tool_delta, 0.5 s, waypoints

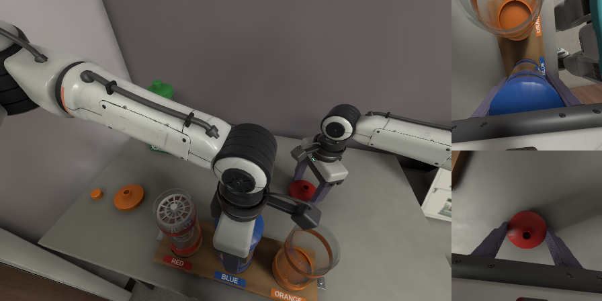R 238 497 321, 0 100 0, -21 0 98, 81. L 25 415 141, 1 100 -1, -29 -1 -96, 81. Base. Head 3 45. Camera 513, 0 71 71, 100 0 0

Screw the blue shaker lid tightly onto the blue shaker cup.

R499502501500500500489 L497499518500498624489
